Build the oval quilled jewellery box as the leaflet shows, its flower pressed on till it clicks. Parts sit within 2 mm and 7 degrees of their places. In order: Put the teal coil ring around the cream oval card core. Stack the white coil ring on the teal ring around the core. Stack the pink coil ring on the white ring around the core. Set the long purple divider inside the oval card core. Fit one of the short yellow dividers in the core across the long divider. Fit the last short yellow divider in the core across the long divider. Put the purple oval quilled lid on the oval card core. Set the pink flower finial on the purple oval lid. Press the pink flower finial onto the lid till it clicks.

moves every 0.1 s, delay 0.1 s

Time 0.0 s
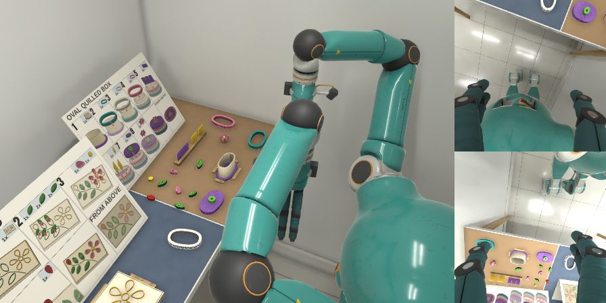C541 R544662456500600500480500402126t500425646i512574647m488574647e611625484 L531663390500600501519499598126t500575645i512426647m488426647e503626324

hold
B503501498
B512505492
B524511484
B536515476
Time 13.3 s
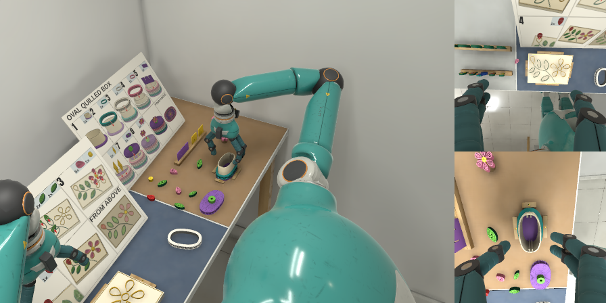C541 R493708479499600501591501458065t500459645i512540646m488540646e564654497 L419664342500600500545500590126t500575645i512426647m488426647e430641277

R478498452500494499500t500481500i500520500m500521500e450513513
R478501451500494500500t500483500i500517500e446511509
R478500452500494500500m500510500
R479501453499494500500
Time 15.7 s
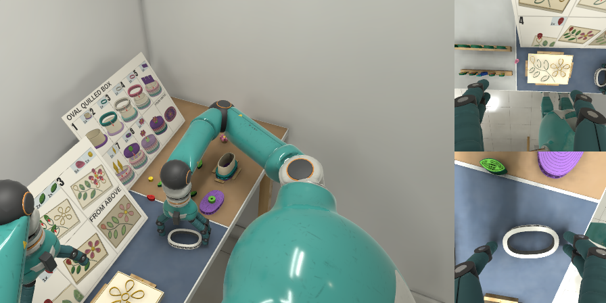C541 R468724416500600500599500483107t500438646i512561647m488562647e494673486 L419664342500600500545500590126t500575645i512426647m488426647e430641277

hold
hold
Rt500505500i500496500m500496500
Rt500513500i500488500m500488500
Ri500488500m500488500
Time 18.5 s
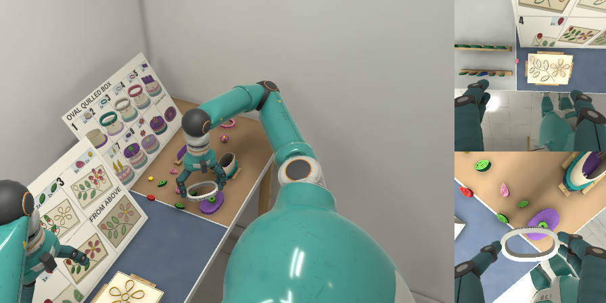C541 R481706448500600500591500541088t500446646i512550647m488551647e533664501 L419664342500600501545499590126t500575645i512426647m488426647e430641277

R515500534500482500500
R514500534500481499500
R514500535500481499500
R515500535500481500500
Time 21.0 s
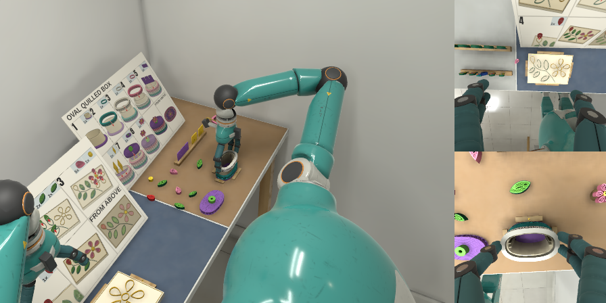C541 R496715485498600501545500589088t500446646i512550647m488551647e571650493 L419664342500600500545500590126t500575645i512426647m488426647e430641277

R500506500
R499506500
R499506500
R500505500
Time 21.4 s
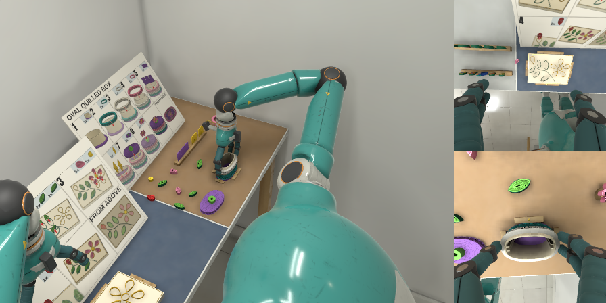C541 R496718485498600501545500589088t500446646i512550647m488551647e571650494 L419664342500600500545500590126t500575645i512426647m488426647e430641277

R501505500
R500506500i500489500m500489500
R500505500t500506500i500495500m500495500
Rt500499500i500501500m500501500
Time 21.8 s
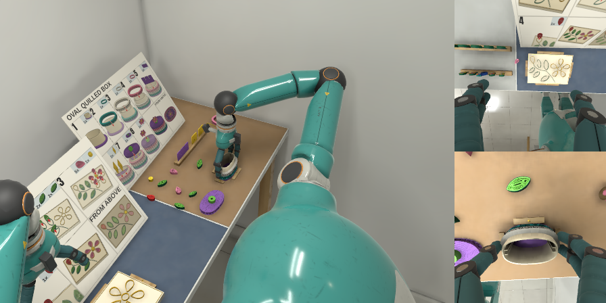C541 R496720485498600501545500589088t500446646i512550647m488551647e570650494 L419664342500600500545500590126t500575645i512426647m488426647e430641277

Rt500498500i500502500m500502500
Rt500498500i500503500m500503500
Rt500497500i500504500m500504500
Rt500496500i500505500m500505500
Rt500498500
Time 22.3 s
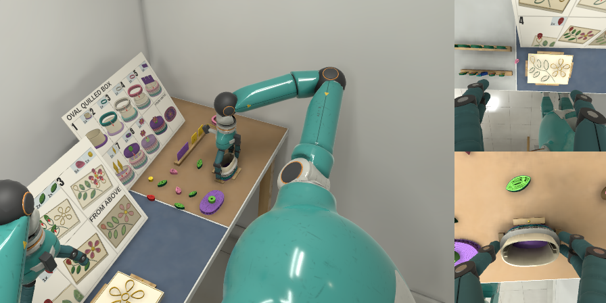C541 R496721485498600501545500589095t500443646i512554647m488554647e570650494 L419664342500600500545500590126t500575645i512426647m488426647e430641277

hold
hold
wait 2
R500491500
R500482501
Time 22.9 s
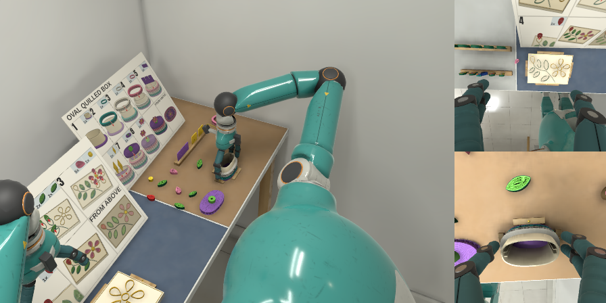C541 R496720485498600501545500589100t500441646i512557647m488558647e570650494 L419664342500600500545500590126t500575645i512426647m488426647e430641277

R499471506
R499466514t500505500i500497500m500497500
R499475530499501500500t500513500i500489500m500489500
R498489544499502499500i500489500m500489500
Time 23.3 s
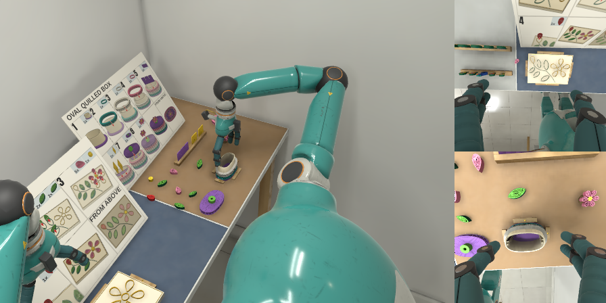C541 R495707492498600501545500589091t500446646i512553647m488554647e572649493 L419664341500600501545499590126t500575645i512426647m488426647e430641277

R498498550500502499500i500490500m500489500
R498501551500502499500t500504500i500496500m500496500
R498500552500502499500t500501500i500500499m500500499
R497500551500502500500t500497500i500496500m500497500
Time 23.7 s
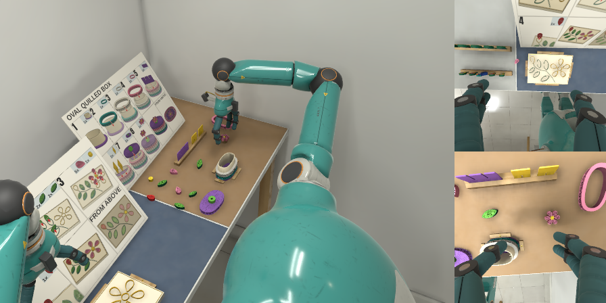C541 R494707511499600500548501588074t500454646i512545647m488545647e569651495 L419664342500600501545499590126t500575645i512426647m488426647e430641277

R497501551501502500500t500498500i500498500m500498500
R498501552501502499500t500500499
R497500552t500507500i500495500m500495500e472516510
R497501550501502500500t500503500i500499500m500499500
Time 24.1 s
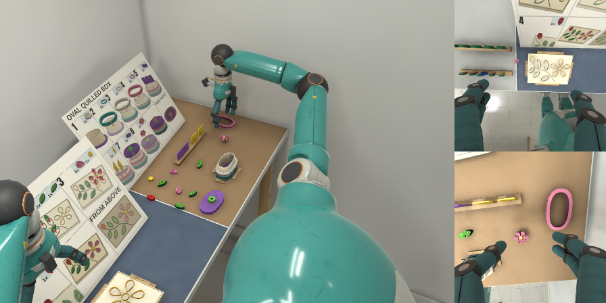C541 R493707537500600499550501586072t500454645i512542647m488543647e557660500 L419664342500600501545500590126t500575645i512426647m488426647e430641277

R497507542501502500500t500504500i500497500m500497500
R498515532t500499500i500502500m500502500
R498517519
R499515508t500499500
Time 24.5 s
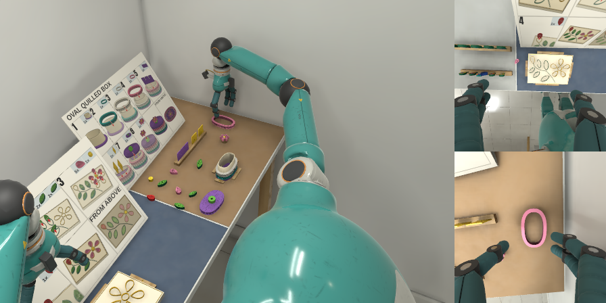C541 R492711550500600499552501585068t500456646i512541647m488542647e548665502 L419664342500600500545500590126t500575645i512426647m488426647e430641277

R500509502
hold
hold
R499508500500501499500
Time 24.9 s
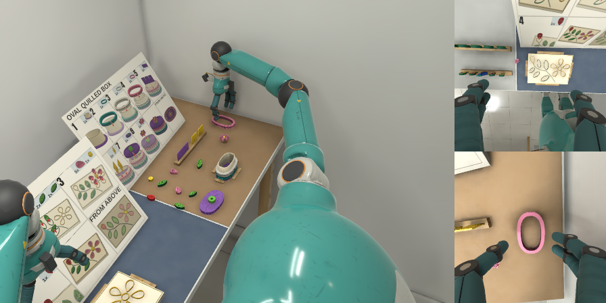C541 R492714551500600500552500585070t500456646i512542647m488543647e548666502 L419664342500600500545500590126t500575645i512426647m488426647e430641277

R498516500500502499500
R498519500
R499517500
R500516500
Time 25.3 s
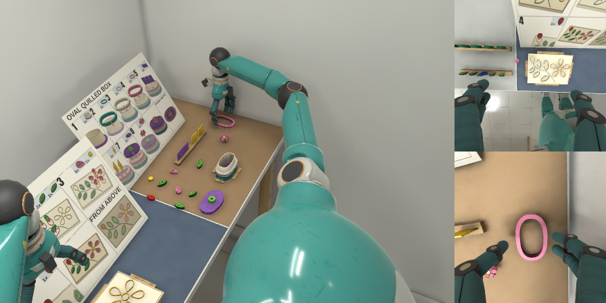C541 R491721551501600500553500585070t500456646i512543647m488543647e547668503 L419664342500600500545500590126t500575645i512426647m488426647e430641277

R500513500
R500507500
hold
R500500500
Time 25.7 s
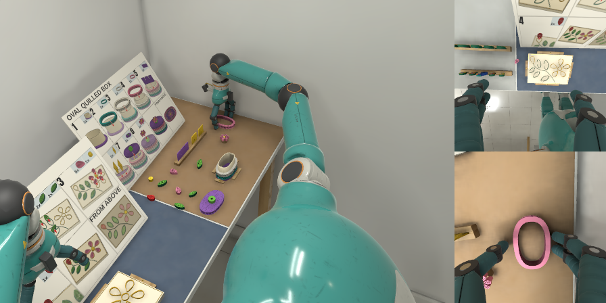C541 R491725551501600500553500585070t500456646i512543647m488543647e548669503 L419664342500600500545500590126t500575645i512426647m488426647e430641277

Rt500504500i500496500m500496500
Rt500512500i500488500m500488500
Rt500512500i500488500m500488500
Rt500502500i500498500m500498500
Rt500505499i500497499m500497499
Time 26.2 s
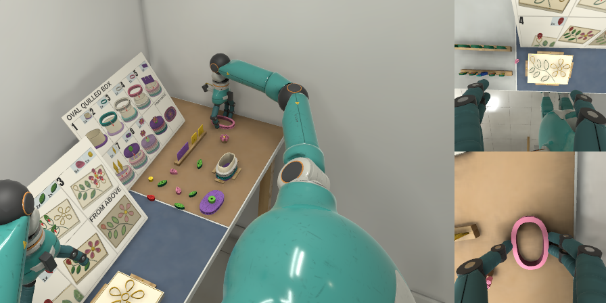C541 R491725551501600500553500585056t500463646i512535647m488536647e548669503 L419664342500600500545500590126t500575645i512426647m488426647e430641277

R500500500500501500500t500511497i500493498m500493498
Rt500514497i500490498m500490498
hold
Rt500514498i500489499m500489499
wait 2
R500491500
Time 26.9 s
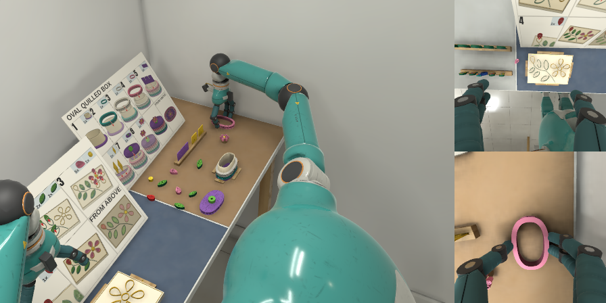C541 R491725551501600500554500584054t500465645i512535647m488535647e548669503 L419664342500600500545500590126t500575645i512426647m488426647e430641277

R500481499
R500468496500502500500
R500461492500505500500
R501466483500510500500
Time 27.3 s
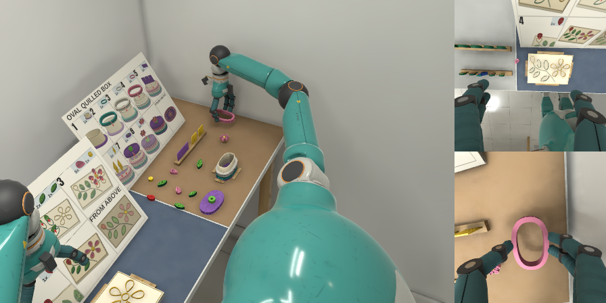C541 R491712550500600500557500582054t500465646i512535647m488535647e548666502 L419664342500600500545500590126t500575645i512426647m488426647e430641277

R502478475500515500500
R502489472500518500500
R501496471500519500500
R501499471499519500500
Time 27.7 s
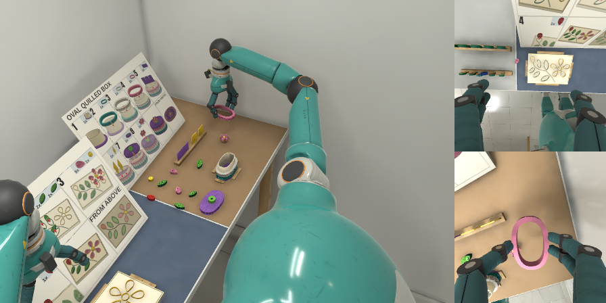C541 R492706540500600501573499568054t500465646i512535647m488535647e554662501 L419664342500600500545500590126t500575645i512426647m488426647e430641277

R502500471499519500500
R502500471500519500500
R501500471500519500500
R501500470499519500500
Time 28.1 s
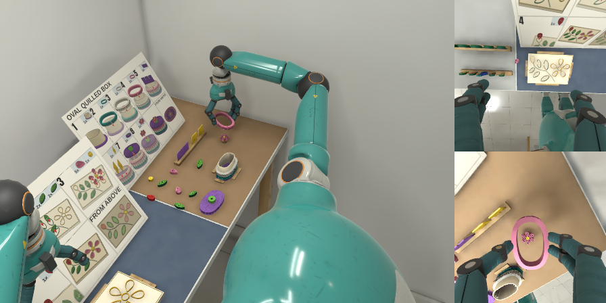C541 R493706525500600501591499542054t500465646i512535647m488535647e562656498 L419664342500600500545500590126t500575645i512426647m488426647e430641277

R501500471499519500500
R502500471500519500500
R502500471500519500500
R501500471500519500500
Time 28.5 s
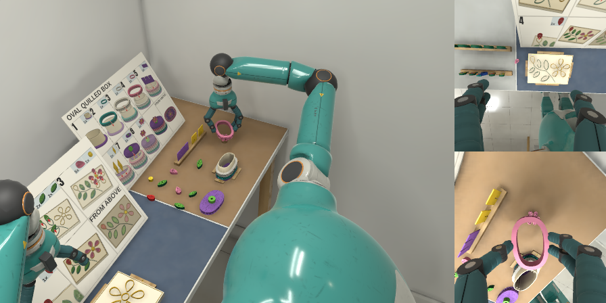C541 R494706514500600500598500518054t500465646i512535647m488535647e566654497 L419664342500600500545500590126t500575645i512426647m488426647e430641277

R501500471499519500500
R501500471499518500500
R502500471500519500500
R502500471500519500500
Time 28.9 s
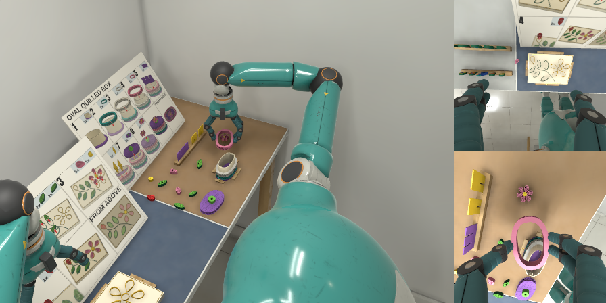C541 R494706501500600500600500490053t500465646i512535647m488535647e569651495 L419664342500600500545500590126t500575645i512426647m488426647e430641277

R501500471500519500500e503500499
R501501471500518500500e501502500
R501503474499517500500e500501500
R501508482499512500500
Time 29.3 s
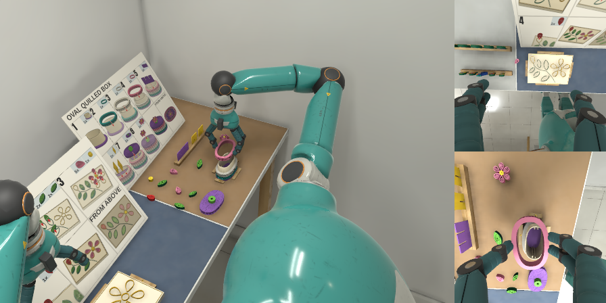C541 R495707488500600500593500463053t500465646i512535647m488535647e570650494 L419664342500600500545500590126t500575645i512426647m488426647e430641277

R500511491500506500500
R500509497500502500500
hold
hold
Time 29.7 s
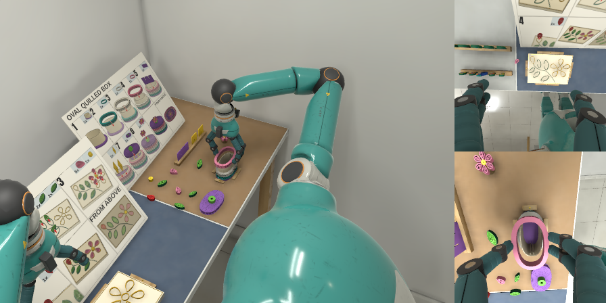C541 R495710485500600500590500455053t500465646i512535647m488535647e570651494 L419664342500600500545500590126t500575645i512426647m488426647e430641277

hold
R500501501
R501503502
R502504502499501500500
R501505501
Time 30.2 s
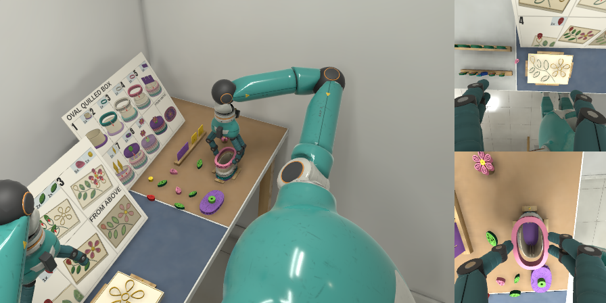C541 R496711485500600499589499455053t500465646i512535647m488535647e570650494 L419664342500600500545500590126t500575645i512426647m488426647e430641277

R500506500
R500506500
R500506500
R500506500
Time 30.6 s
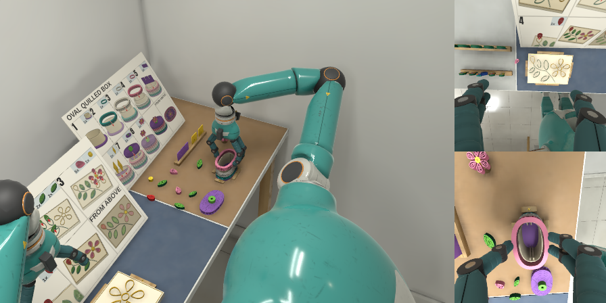C541 R496713485500600499589499455053t500465646i512535647m488535647e570650494 L419664342500600500545500590126t500575645i512426647m488426647e430641277

R500506500
R500505500
R500505500
R500506500
